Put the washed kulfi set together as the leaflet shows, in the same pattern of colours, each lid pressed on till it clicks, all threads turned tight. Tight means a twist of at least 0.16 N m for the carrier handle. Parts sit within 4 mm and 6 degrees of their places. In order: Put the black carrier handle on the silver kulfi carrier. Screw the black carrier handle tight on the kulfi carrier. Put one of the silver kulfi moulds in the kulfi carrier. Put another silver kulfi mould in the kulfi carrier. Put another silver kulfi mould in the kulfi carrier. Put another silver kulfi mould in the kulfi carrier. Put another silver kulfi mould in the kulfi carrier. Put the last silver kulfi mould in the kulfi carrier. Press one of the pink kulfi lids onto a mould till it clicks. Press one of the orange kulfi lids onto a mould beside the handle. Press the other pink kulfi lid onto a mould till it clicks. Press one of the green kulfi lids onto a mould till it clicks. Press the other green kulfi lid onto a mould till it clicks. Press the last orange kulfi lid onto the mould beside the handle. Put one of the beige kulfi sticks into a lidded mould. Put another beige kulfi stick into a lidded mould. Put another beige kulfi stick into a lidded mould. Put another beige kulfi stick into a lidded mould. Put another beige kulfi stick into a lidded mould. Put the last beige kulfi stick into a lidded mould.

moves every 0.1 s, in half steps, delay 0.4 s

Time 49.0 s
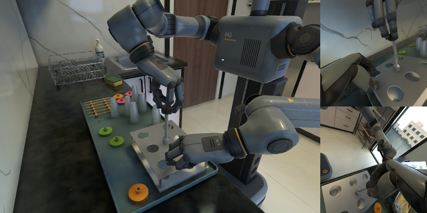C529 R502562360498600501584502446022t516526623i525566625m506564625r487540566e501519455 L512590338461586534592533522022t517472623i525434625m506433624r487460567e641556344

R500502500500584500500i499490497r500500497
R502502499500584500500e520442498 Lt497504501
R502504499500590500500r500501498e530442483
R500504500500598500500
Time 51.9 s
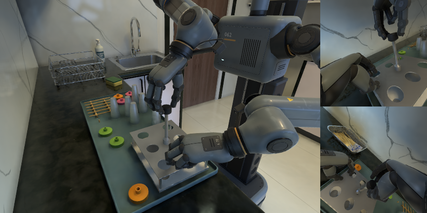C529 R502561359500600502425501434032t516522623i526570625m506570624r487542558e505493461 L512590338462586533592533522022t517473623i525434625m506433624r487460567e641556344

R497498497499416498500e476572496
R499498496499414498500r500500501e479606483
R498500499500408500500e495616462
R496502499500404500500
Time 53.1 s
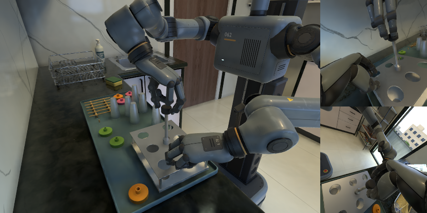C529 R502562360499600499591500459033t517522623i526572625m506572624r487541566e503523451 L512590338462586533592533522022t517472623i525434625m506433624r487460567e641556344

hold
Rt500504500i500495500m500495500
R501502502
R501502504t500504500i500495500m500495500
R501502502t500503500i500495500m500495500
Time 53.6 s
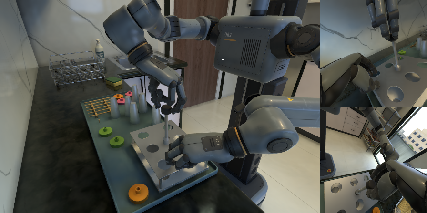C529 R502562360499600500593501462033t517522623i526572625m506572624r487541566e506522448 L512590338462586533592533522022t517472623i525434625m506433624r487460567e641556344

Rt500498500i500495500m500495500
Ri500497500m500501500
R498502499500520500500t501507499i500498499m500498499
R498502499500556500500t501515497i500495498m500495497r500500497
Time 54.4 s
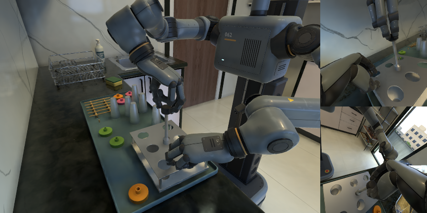C529 R503562360499600500587501452023t517525623i525564625m506565624r487541566e503523451 L512590338461586534592533522021t517472623i525434625m506433624r487460567e640556344

R500500500498594501500i499491497
R500500500498594501500r500500497
R499500498500596500500 Lt497506501
R499500498500598500500
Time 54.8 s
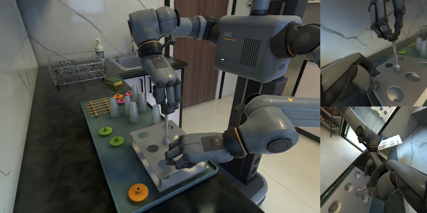C529 R502562360499600501537502407021t516527623i525564624m506565624r487541562e493521468 L512590338462586533592533522022t517472624i525434625m506433624r487460567e640555344

R499500498501604502500t503515496r500501498
R498500499501612502500
R498500499502616501500
R497500497502618501500r500501499 Lt497505500
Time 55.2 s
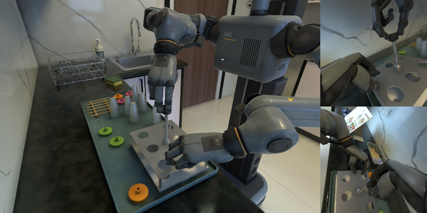C529 R503562360500600501467501406021t516528623i525565624m506565624r487541559e492514472 L512590338462586534592532522022t517472624i525434625m506433624r487460567e641555344

R499500496503618503500e575498407
R499500498503616503500e589492410
R500500500503582503500e571490436
R500498500502536501500
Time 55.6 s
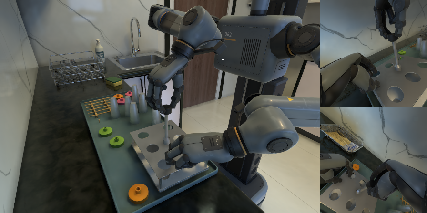C529 R502562360501600500408501462021t517528623i525565624m506565624r487542557e498512460 L512590338462586533592532522022t517472624i525434625m506433624r487460567e640555344

Lt497506501
hold
Rt502514496i499492498
Rt501506499i500496499m500497499
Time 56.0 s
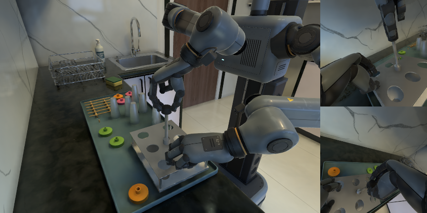C529 R502562359500600500404500529021t517528623i525565624m506565624r486542557e513511443 L512590338462586534592533522022t517472623i525434625m506433624r487460567e640556344

Rt500499500i500501500m500501500e506486498
R499496498 Lt497505501
R499498498500498500500t500498500i500502500m500502500
R499500498500468500500t500498500i500502500m500502500e478480525
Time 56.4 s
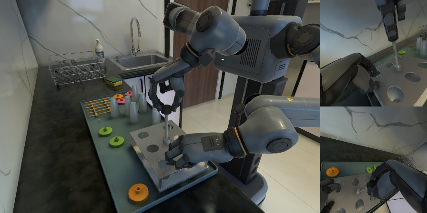C529 R502562360500600500405500530021t517528623i525565624m506565624r486542557e515511442 L512590338462586533592532522022t517473623i525434625m506433624r487460567e640556344

R498500501500428500500t500497500i500503500m500503500
R499500502500404500500m500503500
R499502502499396498500i500502500r500499502
R501502502499394498500t500499500i500502500r500499505
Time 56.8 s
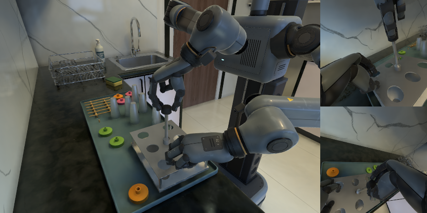C529 R502561359500600500404500527025t517525623i525567625m506567624r486542557e515509442 L512590338462586533592533522022t517472623i525434625m506433624r487460567e640556344

R500502500499396498500m500501500r500498506
R498502501499396498500t500499500r500498506 Lt498505501
R498502501499396498500r500499505e467518559
R498502501499400498500
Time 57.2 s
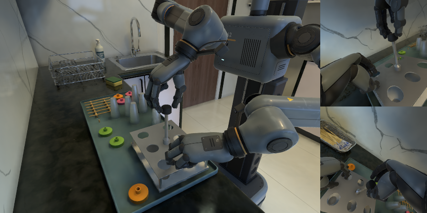C529 R502561360500600501410500457031t517523623i526570625m506571624r487542558e503506456 L512590338462586533592533522022t516472623i525434625m506433624r487460567e641556344

R498500499499406498500
R497500497499410498500r500500501
R495500497499410498500 Lt498506500
R497500497499408498500
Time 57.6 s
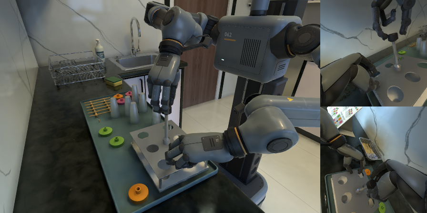C529 R503561360499600502466501406032t517522623i526571625m506571624r487540565e493510471 L512590338462586533592533522022t517472624i525434625m506433624r487460567e641556344

R498502499499404498500
R499502498501402498500
R499502498502412499500 Lt498505501
R501502498502424499500
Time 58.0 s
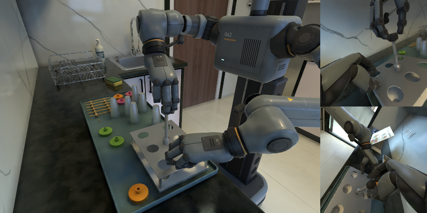C529 R502561360498600501533501406032t517522623i526571625m506571624r487540566e492516472 L512590338462586533592533522022t517472623i525434625m506433624r487460567e640556344

R500502500502436499500
R500504500502462499500
hold
R499502502502498501500
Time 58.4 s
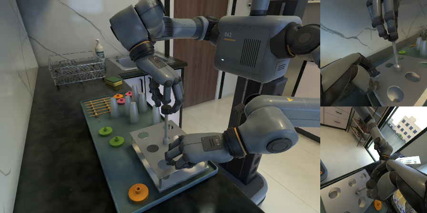C529 R502561360499600500585501448032t517522623i526571625m506571624r487540566e499523457 L512590338462586533592532522022t517473623i525434625m506433624r487460567e640556344

hold
Rt500503500i500497500m500497500
R503502497t500504500i500495500m500495500
R504504499t500504500
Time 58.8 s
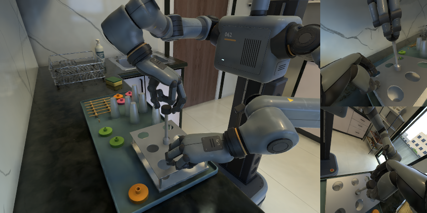C529 R502562360499600500595501469032t517522623i526571625m506571624r487540566e509521445 L512590338462586533592533522022t517472623i525434625m506433624r487460567e640556344

Rt500504500i500495500m500495500 Lt498505502
Rt500499500i500495500m500495500
Ri500495500m500499500
R499500498500508500500t501501500i500499500 Lt498505501
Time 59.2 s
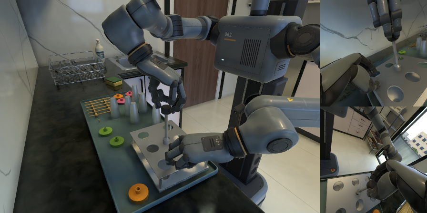C529 R503562360499600501595501470027t517525623i525568625m506568625r487540566e509521445 L512590338462586533592533522022t517472623i525434625m506433624r487460567e640556344

R498500499500534500500t501510498i500498499m500497498r500500499
R496500499500560500500t502517496i500496498m500493497r500500497e438504572
R498500501499576498500t501512497i500496498m500495498 Lt497506500
R498500501499592498500t501512497i500494498m500494498r500500497
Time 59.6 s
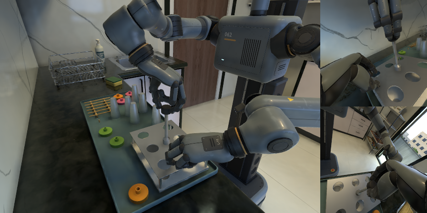C529 R503562361499600501595501469024t516524623i525563625m506565625r487540566e508522446 L512590338461586533592533522021t517472624i525434625m506433624r487460567e641556344

R499500498498598499500t501513497i499493498m500493498r500500497 Lt497506500
R500500500498596501500t502515496i499492498m500492497e474458562
R498500501498592501500t502516496i499491498m500491497r500500497
R498502499500590500500r500500497
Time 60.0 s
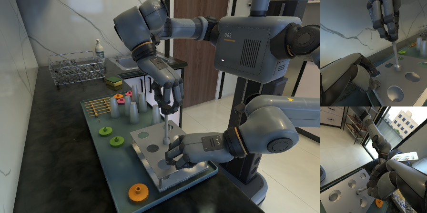C529 R502562360499600502570502429021t516527623i525565624m506565624r487540564e498522459 L512590338462586533592532522021t517472624i525434625m506433624r487460567e641556344

R500502500500590500500e501488504 Lt497506501
R498502499500596500500i499490497r500501498
R498502499500600500500
R498502499501604502500
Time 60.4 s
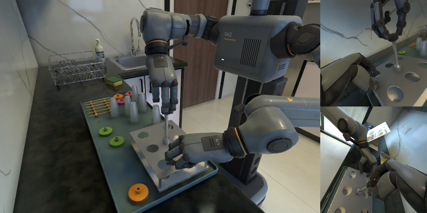C529 R502562360499600501507501400021t516528623i525565625m506566624r487540560e492515472 L512590338462586534592533522022t517472623i525434625m506433624r487460567e640556344

R498502499501606504500m500490496r500501499
R498502499503606503500e551486423
R498502499502604501500e564480417
R498500499502604501500r500501499
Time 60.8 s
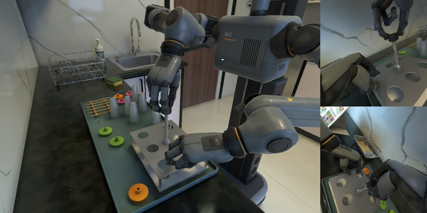C529 R502562360501600501439501421021t517528623i525565625m506566625r487541558e493512469 L512590338462586533592533522022t517472624i525434625m506433624r487460567e640556344

R498500499503604503500e579504421 Lt497506500
R498500499503574503500
R500500500501530502500
hold
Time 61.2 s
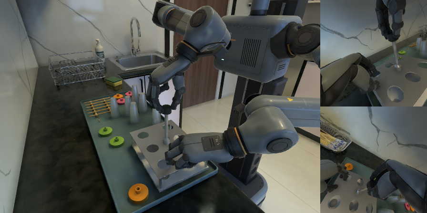C529 R502562360501600500401501487021t517528623i525564625m506565624r487542557e503509454 L512590338462586533592533522022t517472624i525434625m506433624r487460567e640556344

R498500501500500500500
hold
Rt501515496i499492498m500492497 Lt497505501
Rt500507499i500496499m500496499e502488501
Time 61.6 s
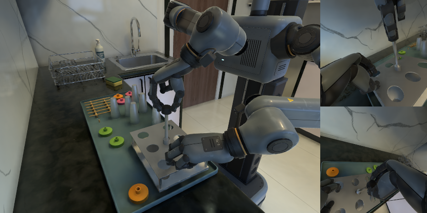C529 R502562360500600501405500530021t517528623i525564625m506565624r486543556e515510442 L512590338462586534592533522022t517473623i525434625m506433624r487460567e640556344

R498498501t500499500i500501500m500501500
Rt500499500
R500500500500498500500t500499500i500502500m500502500 Lt497505501
R500500500500468500500t500498500i500502500m500502500e482474524
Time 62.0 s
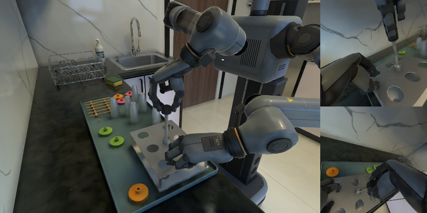C529 R502562359500600501405500530021t517527623i525564625m506565624r486543556e515510442 L512590338462586534592533522022t517473623i525434625m506433624r487460567e640556344

R498500501500428500500t500496500i500504500m500504500
R499500502499404498500
R499502502499396498500t500498500i500504500m500503500r500499503
R500502500499394498500r500498506
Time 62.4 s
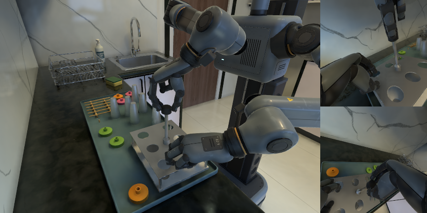C529 R502561359500600501404500526025t517525624i525567625m506567625r486543556e515509442 L512590338461586534592533522022t517472623i525434625m506433624r487460567e640556344

R502500499499396498500r500498508 Lt498505501
R500500500499396498500r500499506e457516569
R500500500499394498500r500500504
R498500499499400498500
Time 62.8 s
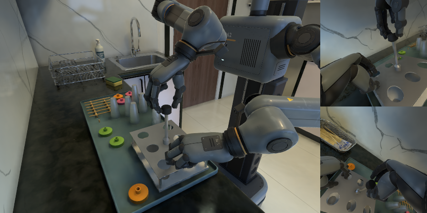C529 R502561360500600501410500457032t517522624i526571625m506571625r487542558e503504456 L512590338462586533592533522022t516472623i525434625m506433624r487460567e641556344

R498500499499406498500r500500502
R497500497499408496500
R497498497497410497500 Lt498505501
R497500497499410498500e508556462
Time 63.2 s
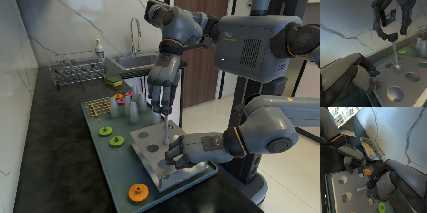C529 R503562361499600502466502406033t517522624i526572625m506571625r487540565e494508471 L512590338462586533592533522022t517472623i525434625m506433624r487460567e640556344

R498502499502404499500
R499502498501400498500
R501500498501410498500
R501502498502422499500
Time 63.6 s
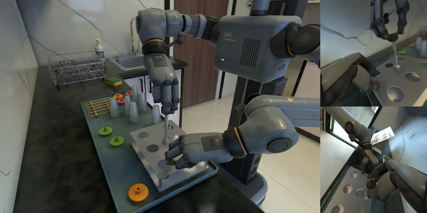C529 R502561361499600501534501406033t517522624i526572625m506571625r487540567e492515472 L512590338462586533592533522022t517472623i525434625m506433624r487460567e640556344

R500502500502436499500
R500502500502464499500
R500502500
Lt497506501
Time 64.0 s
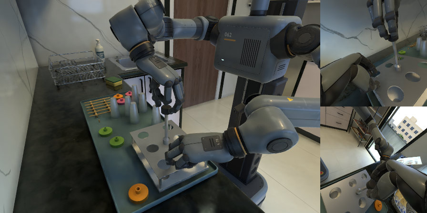C529 R502561361499600501586501449033t517522624i526572625m506571625r487540567e499523456 L512590338462586533592532522022t517472624i525434625m506433624r487460567e641556344

hold
hold
R501504498t500501500i500498500m500499500
R501506496t500505500i499495500m500495500
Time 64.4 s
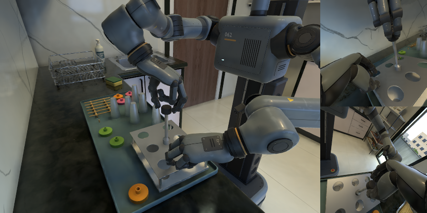C529 R502561361499600501595501470033t517522624i526572625m506571625r487540567e509521445 L512590338462586533592533522021t517472624i525434625m506433624r487460567e640556344

hold
R499502498t500505500i499495500m500495500
Rt500499500i499494500m500495500 Lt497506501
Rt500499500m500495500
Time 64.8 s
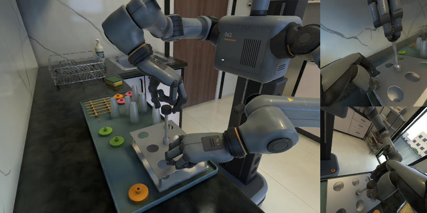C529 R502562361499600501595501470032t517522624i526571625m506571625r487540567e509521445 L512590338462586533592533522022t517472624i525434625m506433624r487460567e640556344

Rt501506499i500497499m500497499
R498502499500506500500t502520494i499493497m500493496r500500498
R496500499500530500500t503532489i499487495m500488494r500500497
R498500499500554500500t504534486i499484494m500486493e437506570 Lt497507500
R499500498498568501500t504533487i499483494m500485493r500500497
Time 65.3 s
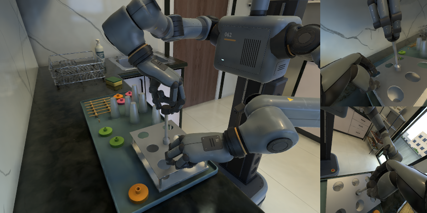C529 R503562360499600501595501470024t516524624i525564625m506565625r487540567e510522445 L512590338462586533592533522022t517472624i525434625m506433624r487460567e640556344

R499498498498584501500r500500497
R499500498498596499500
R499500498498596499500r500500497e469464572
R499500498499592498500 Lt498506501
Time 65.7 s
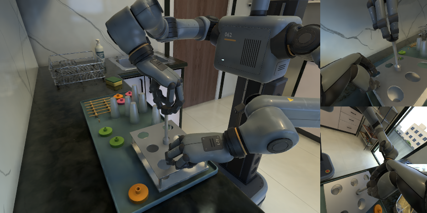C529 R502562360499600502587502450020t516528623i525564624m506564624r487540564e502523453 L512590338461586533592533522022t517472624i525434625m506433624r487460567e641556344

R499500498500590500500
R499500498500590500500r500501497e499482511
R499500498500592500500
R499500496501598502500
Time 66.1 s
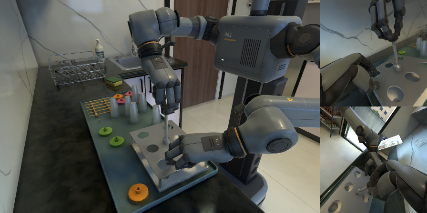C529 R502562360499600501537501407020t516528623i525564624m506564624r487540561e492519470 L512590338462586533592533522022t516473623i525434625m506433624r487460567e640556344

R499500496501604502500
R497500497501606502500m500484493r500501499
R497500497502604501500
R497500497502604501500e558486419
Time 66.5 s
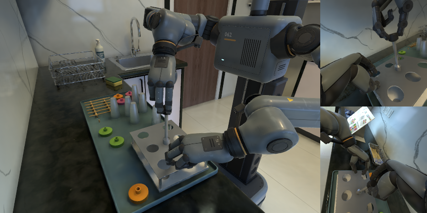C529 R502562360501600501470501404020t516528623i525564624m506565624r487541558e492514472 L512590338462586534592533522022t517473623i525434625m506433624r487460567e640556344

R497500497502592501500
R499500496503564503500
R499500498502546501500e537496462
R498500499502538499500 Lt498506502
